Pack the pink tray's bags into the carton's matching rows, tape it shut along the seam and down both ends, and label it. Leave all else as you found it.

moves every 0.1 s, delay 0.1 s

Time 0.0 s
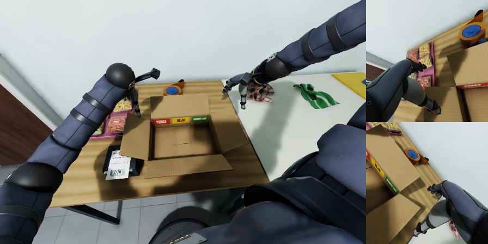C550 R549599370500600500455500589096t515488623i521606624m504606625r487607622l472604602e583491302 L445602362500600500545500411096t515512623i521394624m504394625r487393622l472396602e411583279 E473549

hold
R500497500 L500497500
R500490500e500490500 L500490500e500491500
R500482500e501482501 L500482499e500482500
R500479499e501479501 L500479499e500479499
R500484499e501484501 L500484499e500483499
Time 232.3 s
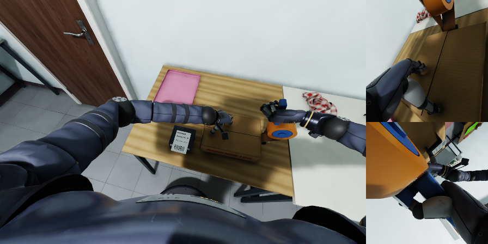C560 R580615342474505596414544474000t573535578i520534573m506549573r490548570l488529575e632560237 L544665337503600502414504449096t516510622i521394624m505394625r487393621l472396602e445593314 E507560

R474498506498500495500
R469500508498501495500
R467503508498501496500
R465504508498500497500t498503498 Lm500499500
R463504508498500498500t498503497r500501499
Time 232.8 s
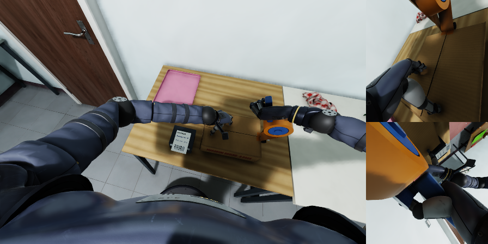C560 R570616345475511596421555473000t572535578i520534573m506549573r490549570l488529575e632559243 L544666337503600502414503449096t516510622i521394624m504393625r487393621l472396602e445593314 E507560

R462504509498501498500t500503496r500501498
R464506508498501498500t503504493r500502498 Lm500501500
R476504505500501499500t505505490
Rt505505490
R498500498t505505490
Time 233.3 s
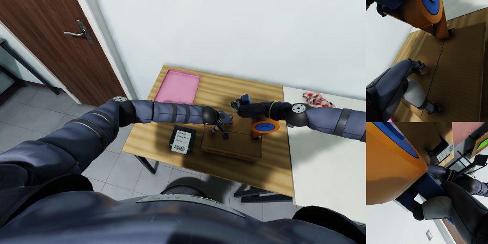C560 R554619349476517596427562471000t570535580i519534573m506549573r490551568l487529574e628550262 L544666337503600501414503449096t517510623i521394624m504393625r487393621l472396602e446593313 E507560

hold
hold
hold
hold
hold
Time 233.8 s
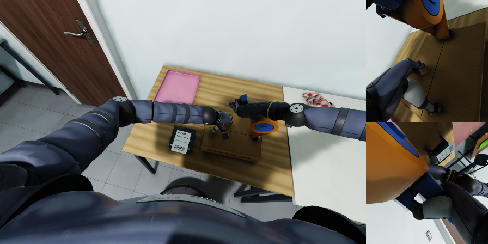C560 R554619349476517596427562471000t571535579i519534573m506549573r490551568l488529574e628550263 L544666337503600501414503449096t517510623i521394624m504393625r487393621l472396602e446593314 E507560

hold
hold
hold
hold
Lt501499500m501500500
hold
hold
hold
Lm500501500
hold
hold
hold
hold
hold
Lm499500500
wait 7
Lm501500500
hold
hold
hold
Lt501499500
hold
hold
hold
Lm499500500
hold
hold
hold
Lt500499500
hold
hold
hold
Lm501500500
hold
hold
hold
Lm500500501
hold
hold
hold
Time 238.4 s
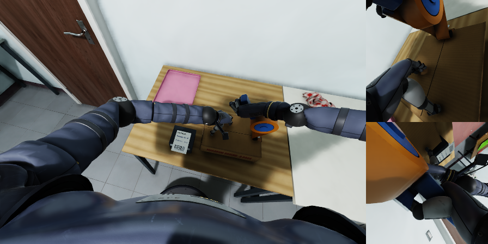C560 R554619349476517596427562471000t571535579i519534573m506549573r490551568l488529574e628550263 L544666337503600501414503449096t516510622i521394624m504394626r487393621l472396602e446593314 E507560

L498492500
L496482496501499499500
L490481481502498497500t499502501m500500499
L482489463503496495500t499503501
L479497451505495493500e465527477
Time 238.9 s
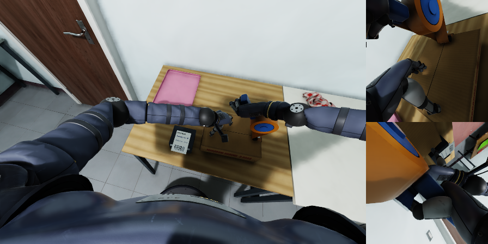C560 R554619349477518596427562471000t571535579i519534573m506549573r490551568l488529574e628550263 L541660331506600503415507447096t516511623i521394624m504394626r487393621l472396602e440594313 E507560

L481502451507495491500e467531469
L491508460509496488500e475535463
R498501500 L500513471510496485500e483536457
R488504504500501501500 L505515477511497484500e488534454
R477507507499501499500e488501526 L505517481511497485500e492530452
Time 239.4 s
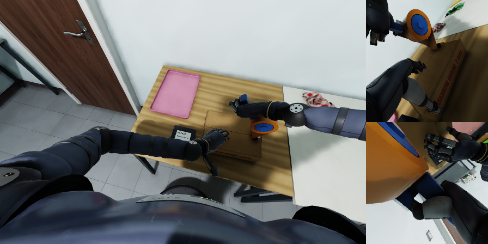C560 R553619349477518596427562471000t571535579i519534573m506549573r490551568l488529574e628550263 L536663311526595519424532444096t515512623i521394624m504394625r487393621l472396602e426610297 E507560

R469508508499501497500e483500532 L504521485509498488500
R468509507499500497500e481499534 L503524490506499492500
R469509506500500498500e477501533 L502524495503500496500
R470509506500500498500e476501531 L501521498
R470510507500500498500e474502530 L500513500
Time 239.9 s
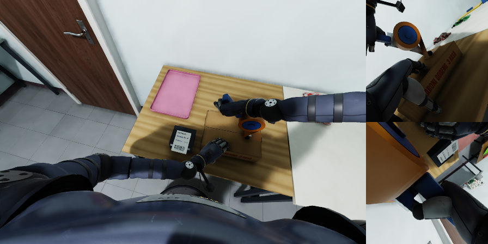C560 R538623353479523595433568469000t571535579i520534573m506549573r490551568l488529575e617544282 L539673305540587530432550447096t515512623i521394624m504393625r487393621l472396602e425622278 E507560

R470509507500500498500e472504528 L499507500m500502501
R469507507500500499500e474504524
R468505508e474509521 Li501503502m500505502
R467504508501501502500e475508519 Li501504502
R467504507501501502500e477514516 L500505501499500502500i501505502m501506502
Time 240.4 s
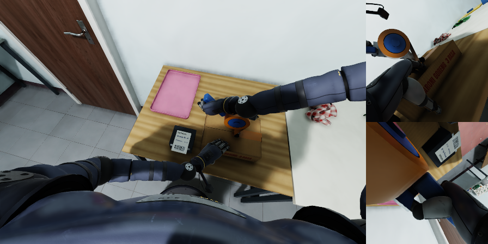C560 R522627356481526595439572468000t571535579i520534573m506549573r490551568l488530575e600540299 L539675305541586531432552447096t515512623i520392623m504390624r487392621l472396602e425623276 E507560

R467503508501500502500 Lm501507502
R468503508501500502500 Li501505502m501507502
R467503508501500502500 Li501505502m501508502
R467504508501500502500 Li501506502
R467504508501500502500 Lm500508502
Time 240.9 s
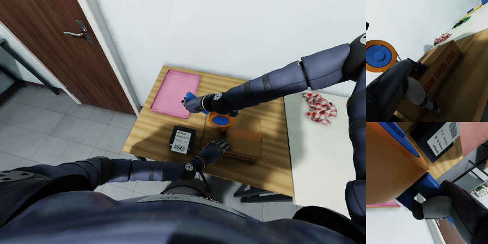C560 R505628360482528594441574467000t571535579i520534573m506549573r490551568l488530575e582540308 L539674305541585532433552448096t515512623i521393624m504391625r487393621l472396602e425623275 E507560

R468504508501500501500e481519507 Lm500508502
R468503508e487527505 Lm500509502
R470503507501500502500e488526504
R481502505
Li501506502
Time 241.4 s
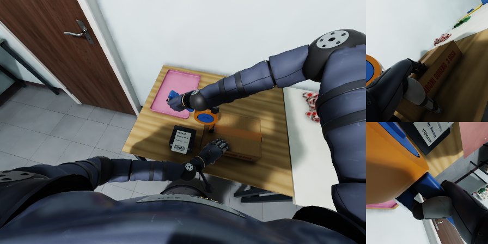C560 R488630363483529594444576466000t571535579i520534573m506549573r490551568l488530575e568544313 L539674305541585532433552448096t515512623i521394624m504392625r487393621l472396602e425623275 E507560

Li501507502m500509502
Li501508502m500510501
Li501508502
Li501508502
R501501502 Li501509503
Li501510503
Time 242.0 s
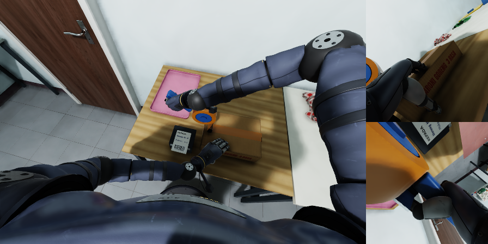C560 R488630363483529594444576466000t571535579i520534573m506549573r490551568l488530575e566545313 L539674305542585532433552448096t515512623i521395624m504393625r487393621l472396602e425623275 E507560

Li500512503
R500501502
R491501505e504518499 Li500512503
R481501508e495523501 Li501512503m501509502
R477502508501500503500e491524501 Li501513503m501508502
R478505506501500501500e492523500
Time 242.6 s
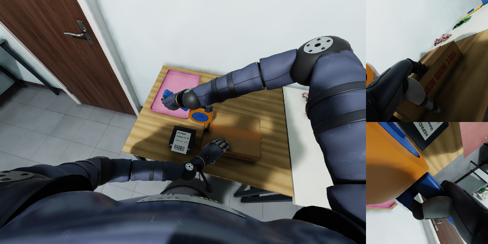C560 R482630365483529594444576466000t571535579i520534573m506549573r490551568l488530575e564547314 L539673306542585532433553448096t515512623i521397625m504395625r487393621l472396602e425622276 E507560

R486507504501500500500e493521500 Li500512503
R497509501501501499500e498516499
R504503499500500498500e503507499
R508497498e508500499 Lm500507501
R509496498
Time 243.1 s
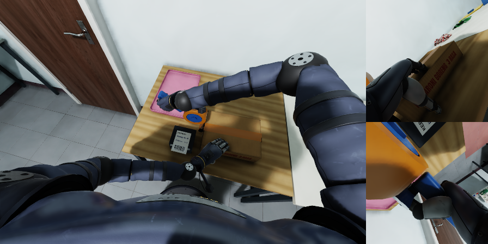C560 R478634365484529594446577467000t571536579i520534572m506549573r490551568l488528574e561556313 L539674305542585532433553448096t515512623i521397625m504395626r487393621l472396602e425623275 E507560

R509496498499500497500 Lm500506501
R507498499
hold
R504500500
Lm500506501
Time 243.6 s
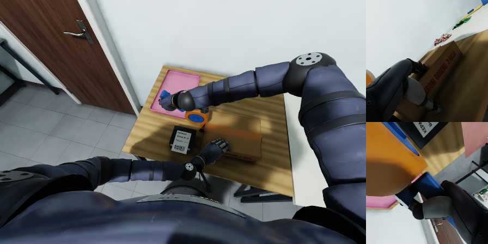C560 R480632365484528595445577468000t571536579i519534572m506549573r490551568l487528573e565556313 L539674305542585532433553448096t515512623i521397625m504394626r487393621l472396602e425623275 E507560

hold
R504505501e499502500
R505509502 Lm500505501
R505511502
R504511501499500496500e497509499
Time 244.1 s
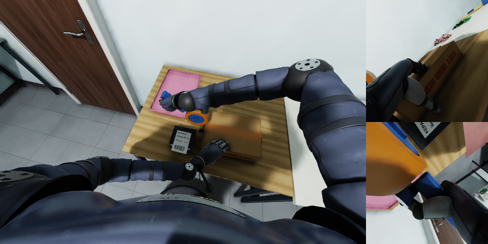C560 R481634365484528595444577468000t571536579i519534572m506549573r490551568l487528573e566559312 L539674305542585532433553448096t515512623i521396625m504394625r487393621l472396602e425623275 E507560

R504512501e497509499
R505510500498500497500e497504500
R508502500499500500500e506499499
R512494498500500502500e515498497
R514489497501499504500e520496496 Li499512503
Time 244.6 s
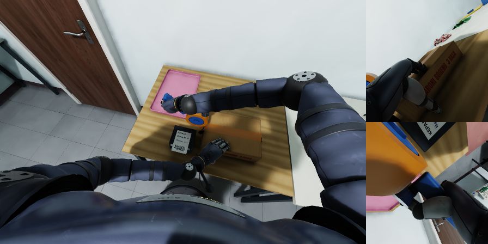C560 R483638366484527595441575469000t571536579i519534572m506549573r490551568l487528573e568566310 L539674305542585532433553448096t515512623i521396625m504394625r487393621l472396602e426623275 E507560

R515489497501499505500e523498494 Lm500505501
R515489497500499505500e522500493
R513491498500499504500e518499494
R500495501e501495501
R487498505e482491509
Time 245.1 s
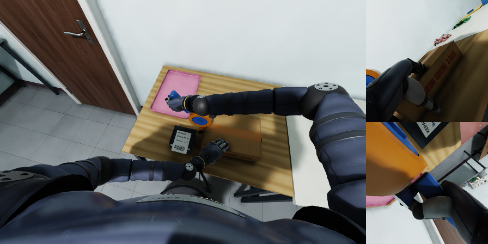C560 R488632365480521596431567471000t571536579i519534572m506549573r490551568l487528573e581570305 L539674305542585532433553448096t515512623i520396625m504394625r487393621l472396602e425623275 E507560

R478498507e473488513 Li501512503
R476496507498499495500e471486513 Lm501504500
R482487506498500495500e477478512
R489477504498500495500e484468511
R493473502498500495500e486465510
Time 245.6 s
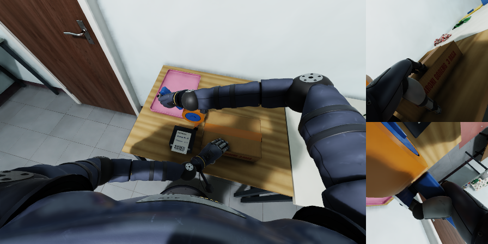C560 R478628368481522596435570470000t572536579i519534572m506549573r490551568l488528574e571567309 L539674305542585532433553448096t515512623i521396625m504394625r487393621l472396602e425623275 E507560

R493475502498500495500e487466508 Li500511502
R495484501e490478505
Re496489502
Re498494501 Li500512503m500504502
Re498494501 Li500513503
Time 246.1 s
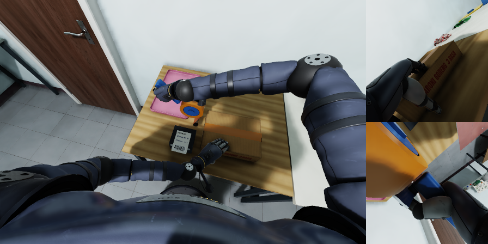C560 R476620369481524595437572470000t572536579i520534572m506549573r490551568l488528574e567556312 L539674305542585532433552448096t515512623i521396624m504394625r487393621l472396602e425623275 E507560

R500499500499500498500e497494501
Re497495501
Re497496501
Re497496501
Re498493501
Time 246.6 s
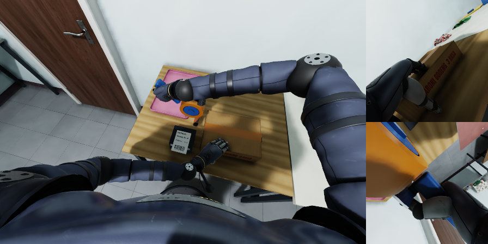C560 R475620369482524595438572470000t572536579i520534572m506549573r490551568l488528574e567556312 L539674305542585532433553448096t515512623i521396624m504393625r487393621l472396602e425623275 E507560

Re498494501
R501499499498500499500e498495501 L498506499t500497501i500511503m500502500r500505500l500503502
R504496498497504500500e502494500 L497499495t500489501i500505502m500501500r500513500l500509505
R508492497496507501500e503493500 L494491490499499502500t500489501i500504501r500512500
R512487494494512501500e504491500 L485488479501497500500t500488500i500502501r500512500l501509504
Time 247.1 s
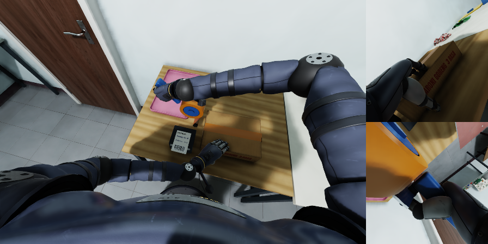C560 R477619368485526595435571471000t572536579i520534572m506549573r490551568l488528574e567556312 L538673304541586531432551447094t515505625i521397625m504394625r487402621l472401605e424623275 E507560

R514484492492515502500e508489499 L476488470504494497500t500489500i500497499m500499500r500512500l501510503
R515482490491517503500e508490499 L469493463506492495500t500488500r500512500l500511502
R516481491491518504500e508488499 L466497461507491494500t500498500i500498499m500501500r500494501l500499499
R517482492491518504500e507489499 L465499461507491494500t500489499i500506501m500506500r500487500l500489496
R518482493491518504500e506487499 L466499461507491494500t500497500i500501500m500503500r500505500l500498500
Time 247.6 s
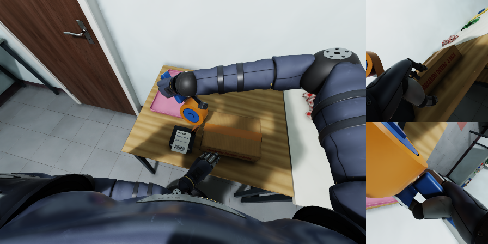C560 R486611365509537592423562482000t572536579i519534572m506549573r490551568l488528574e572553312 L524669288542579544443561444079t515491625i521400626m504394625r487411622l472411608e413624261 E507560

R518483493491518503500e506488499 L467499461507491494500t500496500i500505499m500510500r500510499l500510502e489499482
R517482493491517503500e506489498 L467499461507491494500t500499500m500512500r500511499e486495472
R517483493492518504500e506490498 L468499464507491494500i500504498m500512500r500505500l500507501e488494468
R517485492492518504500e506492499 L470501465506492495500i500507499m500512500r500504500l500503500
R517488492492518504500e506495499 L477500474505494496500i500510500m500512500
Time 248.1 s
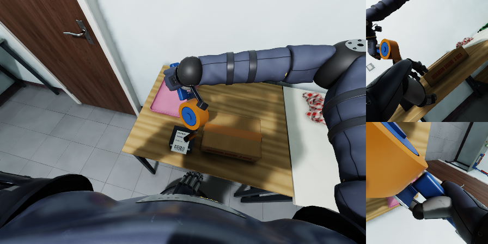C560 R496603360533551580415553501000t572536579i519534572m506549573r490551568l488528574e575548310 L506668268542568560460573445061t515485624i521409626m504410625r487420622l472418609e404622245 E507560

R518492494492519504500e507496498 L485500483504496497500i500511500m500506500
R518496494493519504500e506499499 L493500492i500504500m500505500
R518496494494519504500e507500499 Lm500501500
R518496493495519504500e508498497 Lt501484498i500507499m500506499
R518498493494519505500e506500498 Lt499500500i500503500m500502500
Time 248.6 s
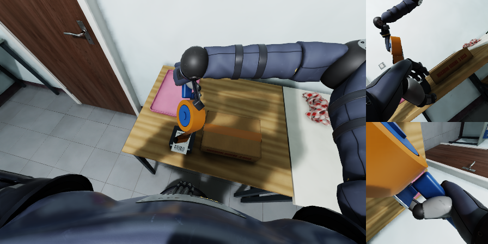C560 R506600356552561559415547526000t572536579i519534572m506549573r490551568l488528574e578547309 L501668262542564565465577446050t515484624i521419626m504420626r487421621l472419609e403621240 E507560

R518497494494519505500e508500497 Lt499503500
R518497494494519505500e508500497
R518498494495519504500e509500497
R518498493495519504500e509501497
R519499493495519505500e510502496
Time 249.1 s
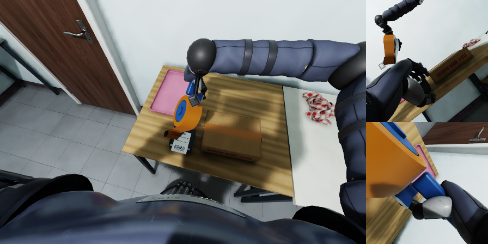C560 R517599352563569535425542551000t572536579i519534572m506549573r490551568l487528574e582547308 L501667262541564565465577446047t515484624i521422626m504422625r487421621l472419609e403621240 E507560

R519500493495519505500e510503496
R519501494496519504500e510503496
R519501494497519503500e512504495
R520501494498520503500e512502495
R519502494498520504500e511503495
